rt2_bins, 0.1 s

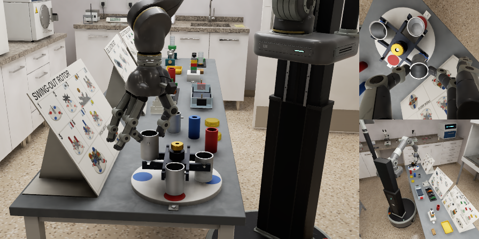R 719 -29 145, 0 0 -100, 97 -23 0, 40, tips 0 -33 175, 30 102 174, 0 30 178, -30 94 176. Base. Camera 1376 660 519, -70 -63 -34, -67 74 2

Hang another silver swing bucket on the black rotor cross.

0 128 128 124 128 128 128 213 128 128 128 128 128 128 128 128 128 128 128 128 128 128 128
